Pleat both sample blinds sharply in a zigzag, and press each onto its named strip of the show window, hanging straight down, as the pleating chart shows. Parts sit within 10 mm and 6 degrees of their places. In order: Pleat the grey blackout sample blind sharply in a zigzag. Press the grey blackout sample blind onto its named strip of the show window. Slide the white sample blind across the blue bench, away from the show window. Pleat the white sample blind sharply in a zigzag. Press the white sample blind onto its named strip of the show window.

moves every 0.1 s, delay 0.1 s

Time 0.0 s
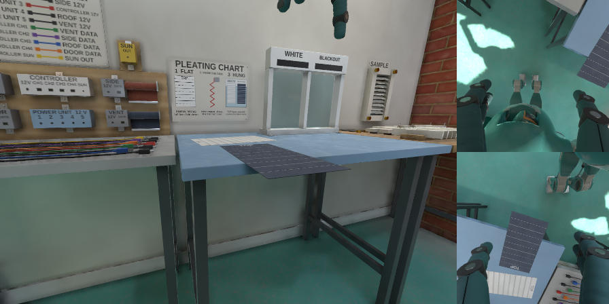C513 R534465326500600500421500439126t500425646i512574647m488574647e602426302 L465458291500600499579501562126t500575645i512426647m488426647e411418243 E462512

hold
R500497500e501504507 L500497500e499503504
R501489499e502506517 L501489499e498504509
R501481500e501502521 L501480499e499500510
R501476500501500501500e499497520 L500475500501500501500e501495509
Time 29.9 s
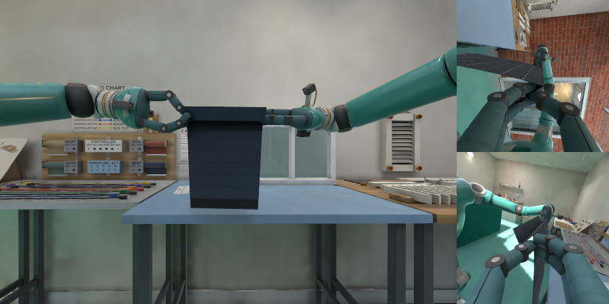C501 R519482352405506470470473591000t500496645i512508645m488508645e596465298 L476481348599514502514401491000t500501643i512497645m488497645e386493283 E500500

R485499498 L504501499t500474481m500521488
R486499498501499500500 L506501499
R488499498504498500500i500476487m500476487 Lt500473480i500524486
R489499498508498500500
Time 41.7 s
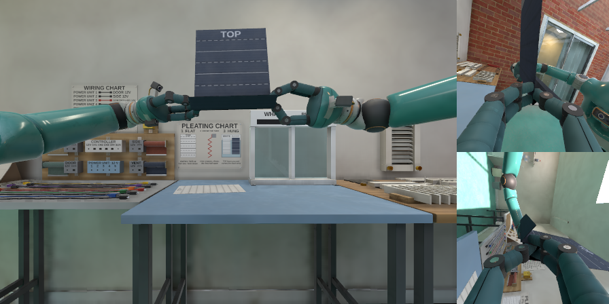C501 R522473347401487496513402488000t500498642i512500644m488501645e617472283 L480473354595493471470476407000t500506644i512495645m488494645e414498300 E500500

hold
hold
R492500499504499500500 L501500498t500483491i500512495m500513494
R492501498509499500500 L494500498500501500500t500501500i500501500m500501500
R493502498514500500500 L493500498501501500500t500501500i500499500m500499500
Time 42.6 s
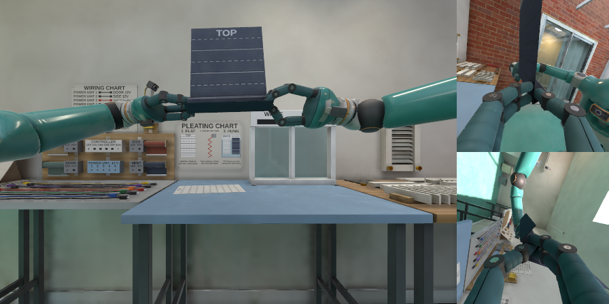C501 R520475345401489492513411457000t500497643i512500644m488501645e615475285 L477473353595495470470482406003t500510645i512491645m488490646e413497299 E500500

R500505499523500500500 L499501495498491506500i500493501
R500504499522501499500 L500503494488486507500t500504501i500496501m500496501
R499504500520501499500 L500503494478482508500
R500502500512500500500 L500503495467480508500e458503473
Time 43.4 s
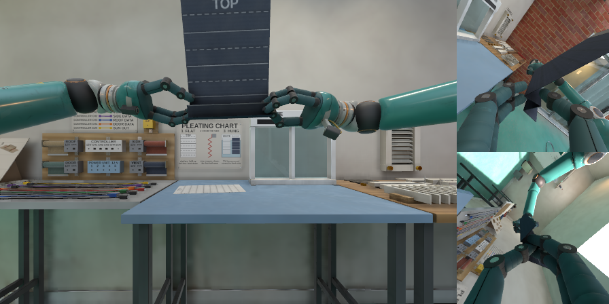C501 R520477345401493488514435425000t500497643i512500644m488501645e614476286 L477475350599509509513429431019t500519645i512483646m488482647e389499284 E500500

hold
L500499500
L500499501500501500500
hold
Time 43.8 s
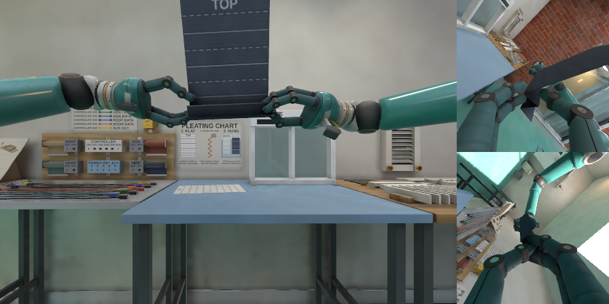C501 R520477345401493488514435425000t500497643i512500644m488501645e614476286 L477475350599510510514427433020t500519645i512482646m488482647e388498284 E500500

L500500500500500500500
hold
hold
L501501500507501499500t500496500i500504500m500505500
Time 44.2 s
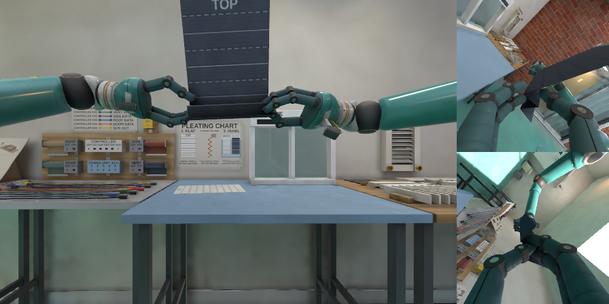C501 R520477345401493488514435425000t500497643i512500644m488501645e614476286 L477475350599510510514427433020t500519645i512482646m488482647e388498284 E500500

L501502499514502498500t500495500m500506500
L501502499513502498500t500495500i500504500
L501501499509502499500t500495500i500504500m500506499
L501500500505501499500t500495500i500504500m500506500
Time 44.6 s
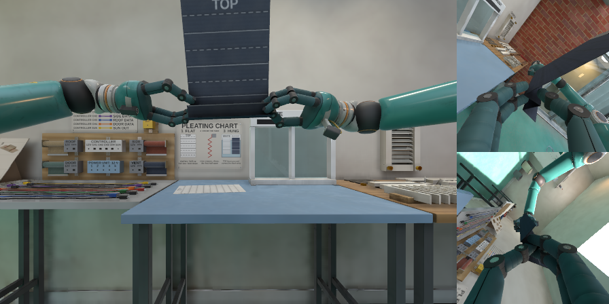C501 R520477345401493488514435425000t500497643i512500644m488501645e614476286 L477475350599506509511438422011t500514645i512486646m488487647e390502284 E500500

Lt500495500i500504500m500506500
Lt500495500i500505500m500505500
Lt500495500i500505500m500505500
Li500505500
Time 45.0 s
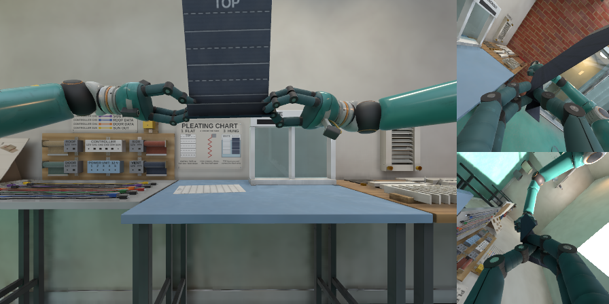C501 R520477345401493488514435425000t500497643i512500644m488501645e614476286 L478475350600505508510440420000t500508646i512491646m488493647e390503284 E500500

Li500505500
Lt500487494i500509496m500511495
Lt500475485i500518490m500521489
Lt500468477i500524485m500528483
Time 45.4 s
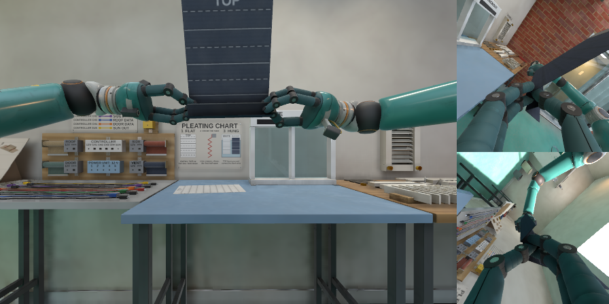C501 R520477345401493488514435425000t500497643i512500644m488501645e614476286 L478475350600505508510440420000t500504645i512496646m488496647e390503284 E500500

hold
L499500500i500523486
Lt500472480
Rt500523484i500482489m500480488
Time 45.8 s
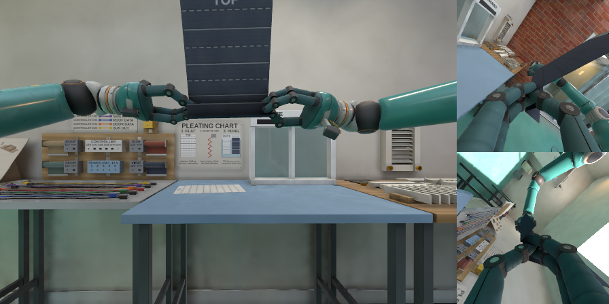C501 R520477345401493488514435425000t500497643i512500644m488501645e614476286 L478475350600505508510440420000t500502644i512497645m488498646e390503284 E500500

Rt500510495i500492496m500491496
Rt500499500i500501500m500501500
Rt500498500i500502500m500502500
R501500500t500498500i500503500m500503500
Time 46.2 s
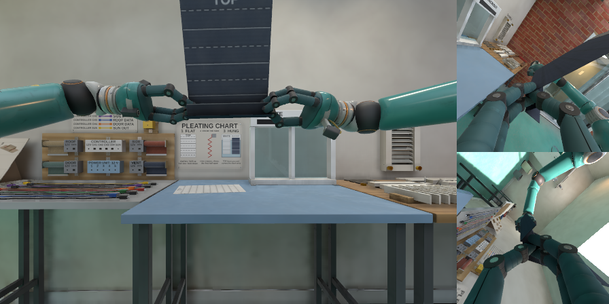C501 R520477345401493488514435425000t500495643i512502645m488502646e614476286 L478475350600505508510440420000t500502644i512497645m488498646e390503284 E500500

Rt500497500i500503500m500504500
Rt500487501i500514501m500515501
Rt500476501i500524501m500524500
Rt500474501i500526500m500525499
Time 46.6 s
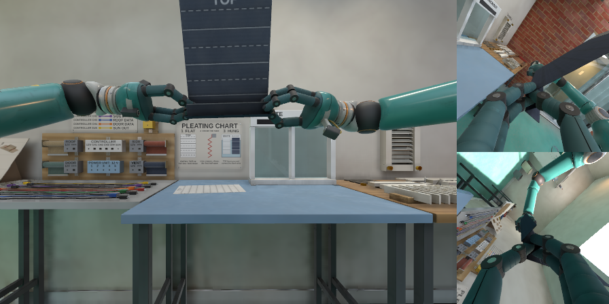C501 R520477345401493488514435425004t500488644i512509645m488510646e614476286 L478475350600505508510440420000t500502644i512497645m488498646e390503284 E500500

Rt500488501i500516501m500515500
Rt500499501i500504501m500503501
Rt500505501i500497501m500497501
Rm500496501
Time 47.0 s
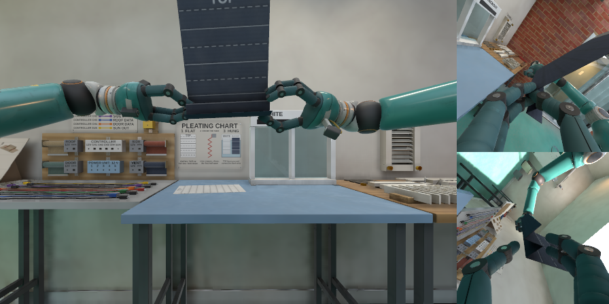C501 R521477345401493488514435425038t500472645i512527646m488528646e614476286 L478475350600505508510440420000t500502644i512497645m488498646e390503284 E500500

R501500500
R502500500
R507500499m500499500
R511499499501500500500
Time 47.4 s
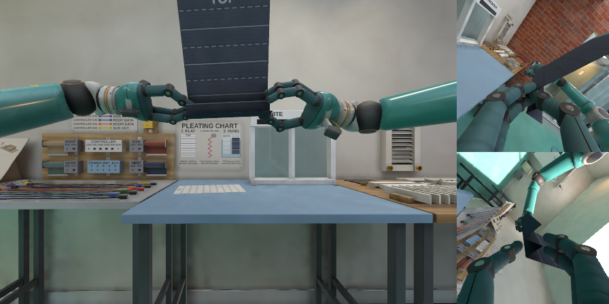C501 R521477345401493488514435426032t500475645i512524647m488525647e615476285 L478475350600505508510440420000t500502644i512497645m488498646e390503284 E500500

R513497500504501499500
R513494501508503499500
R510490502515505498500
R506487503522506496500
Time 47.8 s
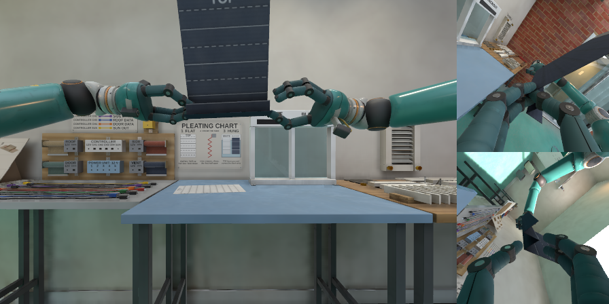C501 R527475345401495491511441420032t500475645i512524647m488524647e618475282 L478475350600505508510440420000t500502644i512497645m488498646e390503284 E500500

R503484504525507496500
R502484504525507496500
R502488503520506497500e506491492
R502491502514504498500
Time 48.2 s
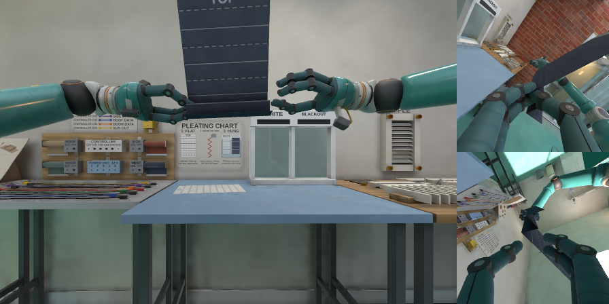C501 R528469347400502500500473404032t500475645i512524647m488524647e620471279 L478475350600505508510440420000t500502644i512497645m488498646e390503284 E500500

R501495501508502499500
hold
hold
hold
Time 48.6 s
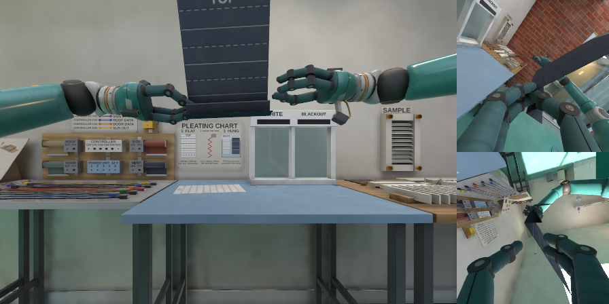C501 R528467348400503503497483401032t500475645i512524647m488524647e621470279 L478475350600505508510440420000t500502644i512497645m488498646e390503284 E500500

hold
R497498498512508500500t500505500i500495500m500495500
R494495496525515499500
R494493494532519498500t500505500i500495500m500495500
R493494494532519499500t500505500i500495500m500495500
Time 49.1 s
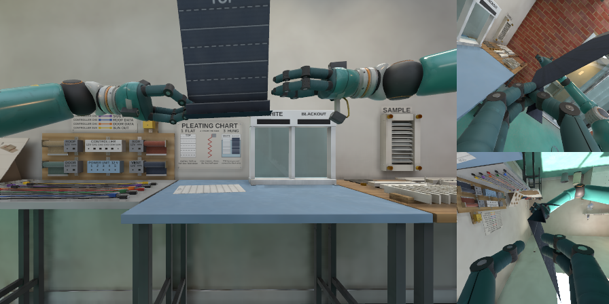C501 R526466347402500521479514403023t500480645i512520647m488520647e626471272 L478475350600505508510440420000t500502644i512497645m488498646e390503284 E500500

R490497497521513499500t500505500i500495500m500495500 Lt500473481i500522487m500526484
R488500500t500505500i500495500m500495500
R489500501t500505500i500495500m500495500
R493500501t500505500i500495500m500495500
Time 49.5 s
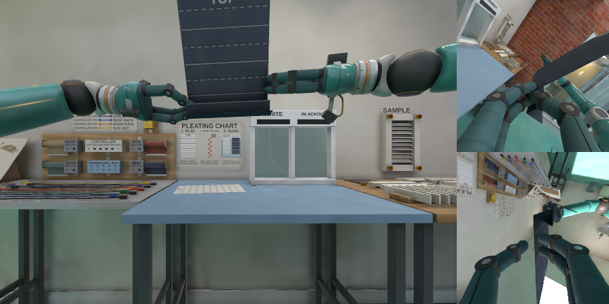C501 R522465346405495531469532410012t500485645i512515647m488514647e627474271 L478475350600505508510440420000t500502644i512497645m488498646e390503284 E500500

R497500500t500505500i500495500m500495500
Rt500505500i500495500m500494500
Rt500505500i500495500m500494500
Rt500505500i500495500m500494500
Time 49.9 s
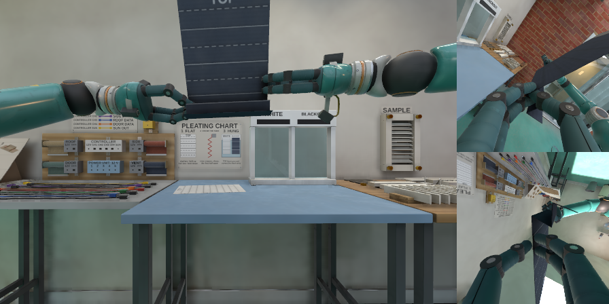C501 R521465346405495531469531410001t500491646i512509647m488509647e626474271 L478475350600505508510440420000t500502644i512497645m488498646e390503284 E500500

Rt500501500i500499500m500499500
Rt500513493i500490495m500490495
R500500501497500500500t500525484i500481489m500480488 L500501500
R500500501493500501500t500532477i500474485m500474484 L500501500499500500500
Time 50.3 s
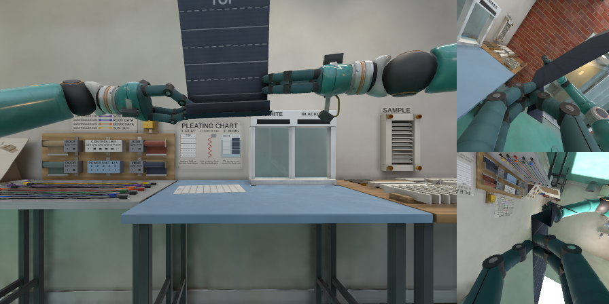C501 R521465346405496531469530410000t500493645i512507646m488507646e626473272 L478475350600505508510440420000t500502644i512497645m488499646e390503284 E500500

R500501503487500501500i500476486 L500502500498500500500
R500501504480501501500 L500503500497500501500
R500502506473501501500 L499504500496500501500
R500504507467501501500 L499505500495500501500
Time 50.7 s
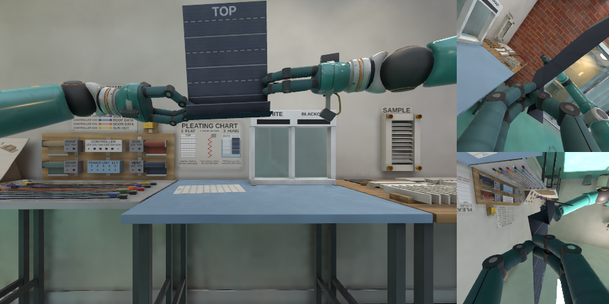C501 R521466348405504532468503405000t500494645i512506645m488506646e626466272 L478476350599507508510437423000t500502644i512497645m488499646e390503284 E500500

R500506508461500501500 L500506500495500501500
R500507509457501501500 L500506500494500500500
R499509510452501501500 L499506500493500500500
R499512510449501502500e480479517 L499507500493500501500
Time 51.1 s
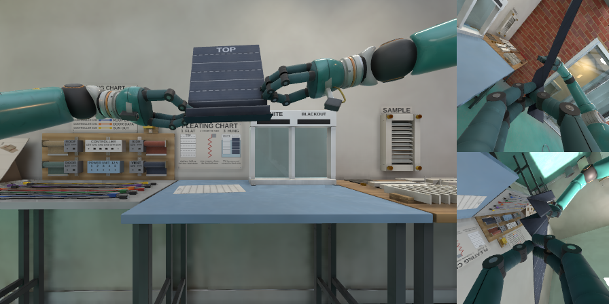C501 R521469351405522524468446422000t500494645i512506645m488506646e620456276 L477479350599508507511430429000t500502644i512497645m488499646e389503283 E500500

R499514509447501502500 L500507500493500501500
R499516508447501501500 L500507500493500501500
R499517506447500501500 L500507500493500501500
R499517505448500501500 L500507500493500501500
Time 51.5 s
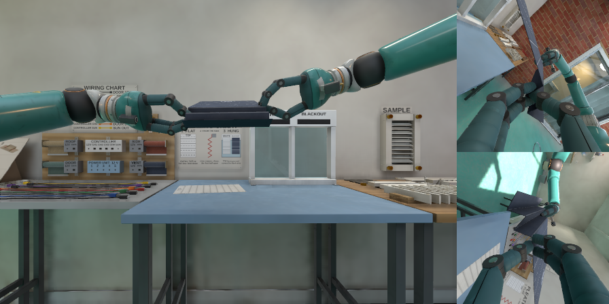C501 R521476354405532503468407483000t500494644i512506645m488506646e610451285 L477482350599510507512423437000t500502644i512497645m488499646e389502283 E500500

R499517503451501501500 L500506500493500501500
R499517501455501501500e478507518 L500506500494500501500
R499515500458500501500 L501505500495500501500
R499512499464500500500 L501504500495500501500
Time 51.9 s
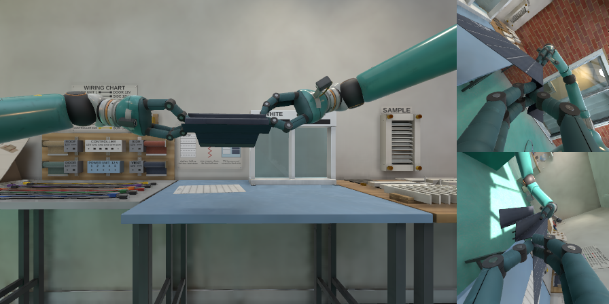C501 R522482354405527483468417547000t500494644i512506645m488506646e600455294 L477485350599512506514418445000t500502644i512497645m488499646e389502283 E500500

R499511499470500500500 L501504500496500500500
R498508499476500500500 L501503500497500500500
R496506498484500500500 L500502500497500500500
R493503498490500500500
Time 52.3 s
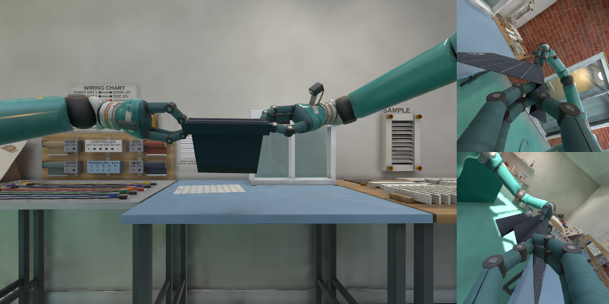C501 R521486354405520476469440573000t500494644i512506645m488506646e596459297 L477487350599513505514415450000t500502644i512496645m488500645e388502283 E500500

R489502498495500500500
R486501499 Li500524486m500523484
R485500499 L504500500
R486500498
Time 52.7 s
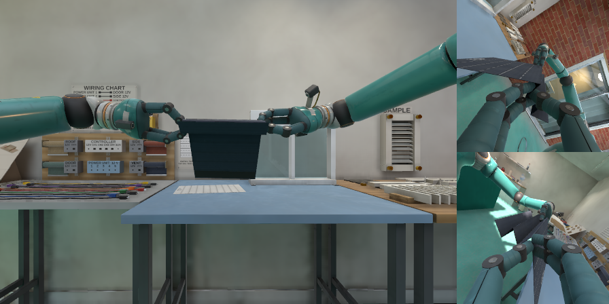C501 R519486354405519476469443576000t500494644i512506645m488506645e595460298 L475487350599514506515414450000t500501643i512496645m488500645e388501282 E500500

R488499497504499500500 Lt500472480m500522486
R489499497508499500500
R489498498511499500500
R489498498511499500500
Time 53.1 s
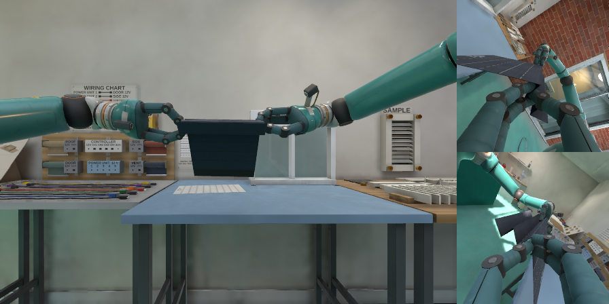C501 R519486355405521478470436571000t500493644i512505645m488505645e596459297 L475487350599514506515414450000t500501643i512496645m488500645e388501282 E500500

R489499498507499500500
hold
hold
hold
R497500497504499500500t500517491i500488494m500487494
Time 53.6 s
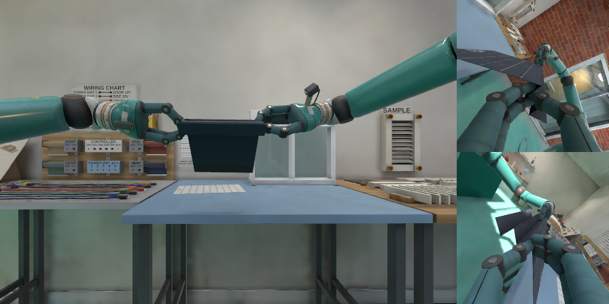C501 R519486355405522479470432567000t500493644i512505645m488505645e597459297 L475487350599514506515415450000t500501643i512496645m488500645e388501282 E500500

R504499497508499500500t500500501i500499500m500499500
R505498499513499499500t500499500i500501500m500501500
R504498500517499499500t500498500i500502500m500503500
R501497501518500500500t500497499i500503500m500504500
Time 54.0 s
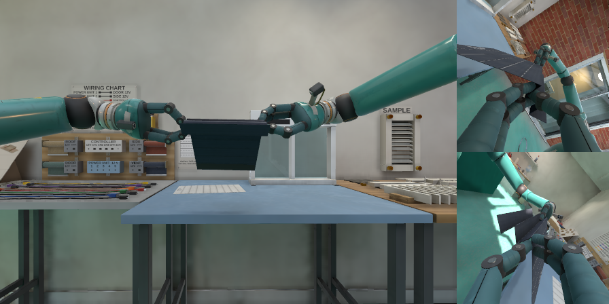C501 R521485354405525481469424557000t500491645i512507645m488507646e599458295 L477487350599513505514415450000t500501643i512496645m488499645e388502283 E500500

R500497500517501501500t500492499i500509500m500509500e508494494 Le500500500
R501499499520501505500t500491500i500511501m500509501
R501501498526500510500i500509501
R501502497535500515500t500497501i500504501m500504501
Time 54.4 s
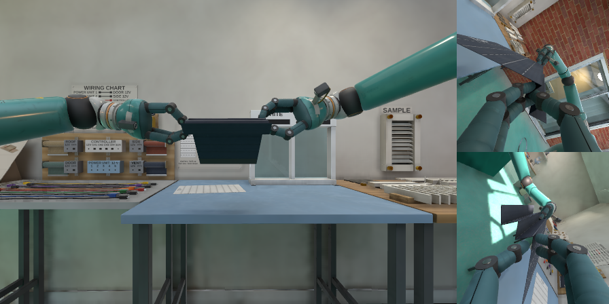C501 R521485354404524488474409533015t500483645i512516645m488515646e605459292 L477487350599513505514415450000t500501643i512496645m488500645e389502283 E500500

R501502496542500519500
R501502496544500521500
R501503497542500520500m500501500e505533499
R500502498533500515500
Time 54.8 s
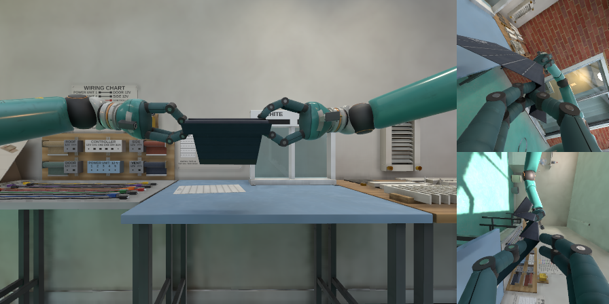C501 R521485353400499494502403475019t500481645i512518646m488517647e610472289 L477487350599513505514415450000t500501643i512496645m488500645e388502283 E500500

R500501499522501510500
R500501499511500505500 L500500500
hold
R499500500500500500500
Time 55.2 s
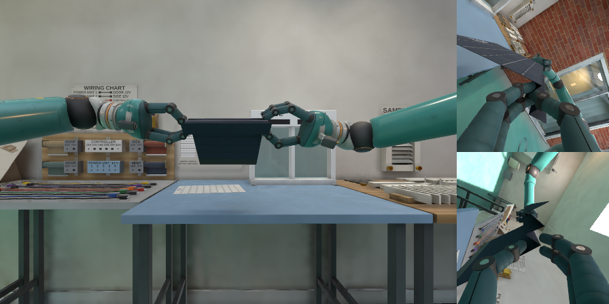C501 R521485352401488492514415450020t500481645i512518646m488518647e610477290 L477487350599513505514415450000t500501643i512496645m488500645e388502283 E500500

hold
hold
hold
R499500499490500499500t500505500i500496500m500495500
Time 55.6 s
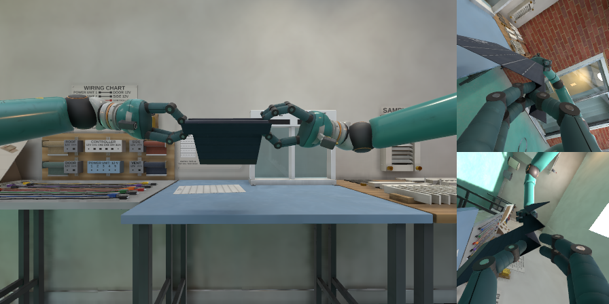C501 R521485352401488493514415450020t500481645i512518646m488518647e610477290 L477487350599513505514415450000t500501643i512496645m488500645e388502283 E500500

R497501498480501498500
R497501498481501498500t500505500i500496500m500495500
R498501499487501499500t500505500i500496500m500495500
Rt500505500i500496500m500495500
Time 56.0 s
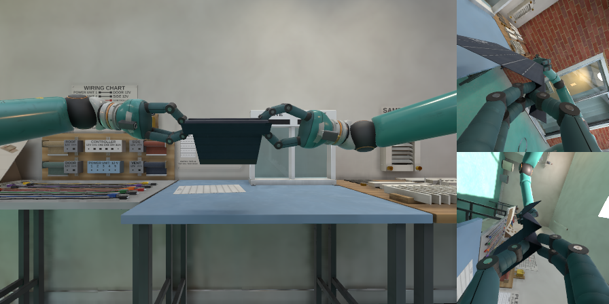C501 R520485352401489497511405472009t500487646i512514646m488513647e611475288 L477487350599513505514415450000t500501643i512496645m488500645e388502283 E500500

R500501500498500500500t500505500i500496500m500495500
Rt500505500i500496500m500495500 Lt500472480i500523487
Rt500505500i500496500m500495500
R500500500i500496500m500495500
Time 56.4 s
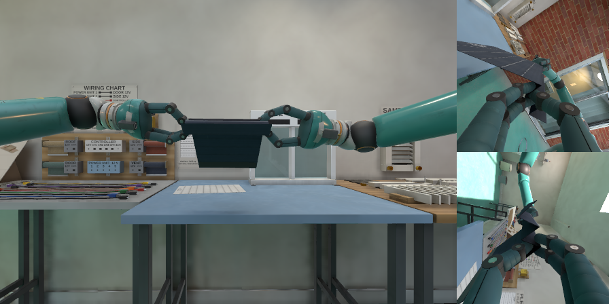C501 R520486352401489497511404474000t500493646i512509646m488507647e612475288 L477487350599513505514415450000t500501643i512496645m488499645e388502283 E500500

Ri500496500
Ri500499500m500498499
Rt500513493i500491496m500489495
Rt500525484i500482490m500480489
Rt500532476i500476485m500474484
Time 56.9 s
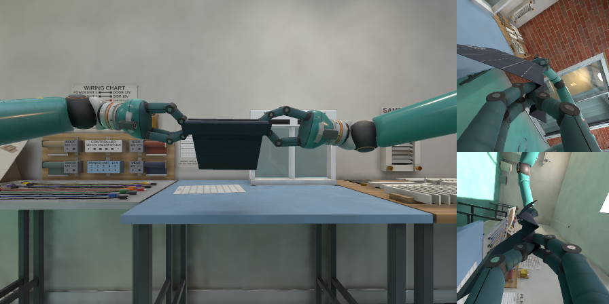C501 R520486352401489497511404474000t500496645i512506646m488504647e611475288 L477487350599513505514415450000t500501643i512496645m488499645e389502283 E500500

Rt500529478i500478487
Rt500527481i500480489m500476486 Lt500476483i500520489m500520488
Rt500527481i500480489m500475485 Lt500489494i500509496m500509496
Rt500526481m500476485 Lt500501500i500499500m500499500
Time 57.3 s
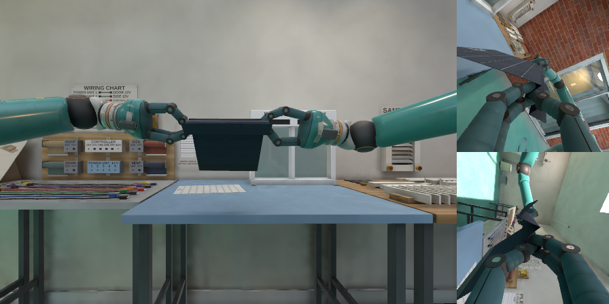C501 R519486352401489497511404474000t500499643i512504644m488503646e611475288 L477487350599513505514415450000t500501643i512496645m488499645e389502283 E500500

Rt500521486i500485492m500480489 Lt500502500i500498500m500498500
Rt500519489i500487494m500482491 L499500500t500502500i500497500m500497500
Lt500503500i500496500m500496500
Rt500520488i500486493m500482490 Lt500513501i500488500m500486500
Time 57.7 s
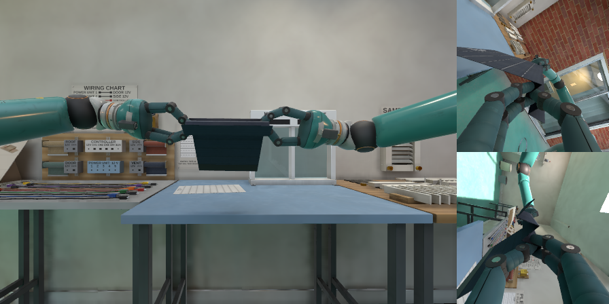C501 R520486352401489497511404474000t500498644i512504645m488503646e611475288 L477487350599513505514415450000t500503644i512493646m488497646e389502283 E500500

Lt500524501i500479500m500475500
Lt500526501i500478500m500474500
Lt500514500i500489500m500485500
Lt500502501i500499501m500497501
